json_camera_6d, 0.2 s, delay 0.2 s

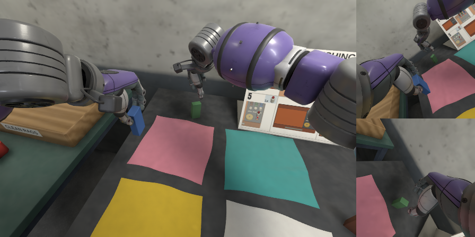R 71 -101 596, 20 70 69, -22 -65 73, 47, tips 15 16 124, 24 78 125, 7 77 125, -10 40 66. L -102 -15 380, 5 59 81, -26 79 -56, 30, tips 15 -23 124, 24 -68 126, 7 -68 125, -10 -42 57. Base. Head 10 42. Camera 455, 0 -74 -67
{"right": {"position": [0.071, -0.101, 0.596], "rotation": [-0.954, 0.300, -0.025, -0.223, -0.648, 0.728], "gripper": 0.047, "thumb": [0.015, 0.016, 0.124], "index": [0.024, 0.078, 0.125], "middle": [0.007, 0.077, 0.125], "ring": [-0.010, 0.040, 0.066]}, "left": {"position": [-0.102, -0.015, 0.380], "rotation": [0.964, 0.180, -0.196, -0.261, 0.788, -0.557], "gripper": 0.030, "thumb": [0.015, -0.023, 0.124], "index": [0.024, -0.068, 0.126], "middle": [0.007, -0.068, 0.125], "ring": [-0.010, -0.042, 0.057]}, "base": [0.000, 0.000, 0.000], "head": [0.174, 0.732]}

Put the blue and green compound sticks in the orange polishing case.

{"right": {"position": [0.069, -0.101, 0.601], "rotation": [-0.954, 0.299, -0.026, -0.224, -0.654, 0.722], "gripper": 0.047, "thumb": [0.015, 0.016, 0.124], "index": [0.024, 0.078, 0.125], "middle": [0.006, 0.077, 0.125], "ring": [-0.010, 0.040, 0.067]}, "left": {"position": [-0.102, -0.015, 0.380], "rotation": [0.964, 0.180, -0.197, -0.261, 0.789, -0.557], "gripper": 0.015, "thumb": [0.017, -0.042, 0.120], "index": [0.023, -0.058, 0.123], "middle": [0.006, -0.060, 0.122], "ring": [-0.010, -0.041, 0.057]}, "base": [0.000, 0.000, 0.000], "head": [0.174, 0.733]}
